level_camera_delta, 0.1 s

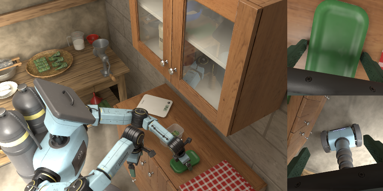R -86 1114 725, 0 100 0, -26 0 -96, 110. L 166 1378 904, 27 95 16, 50 1 -87, 110. Camera 1402, -3 68 73, 100 5 0

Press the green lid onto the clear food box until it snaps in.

R500500500 L501504501500500500500
